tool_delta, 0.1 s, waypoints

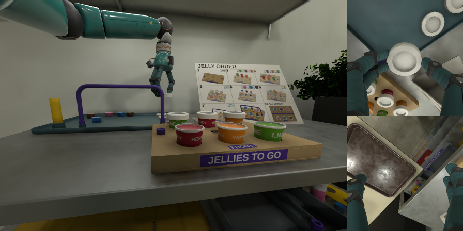R 371 -120 1, 0 100 0, -73 0 68, 126, tips 0 -75 146, 12 74 147, -12 74 147. L -38 -10 514, 0 100 0, 55 0 83, 52, tips 0 35 145, 12 -34 146, -12 -34 147. Base. Head 43 9. Camera 121, 0 16 99, 100 0 0

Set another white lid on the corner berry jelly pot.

L471479446501500500485t500487497i500510498m500510498 B500500500 E498500
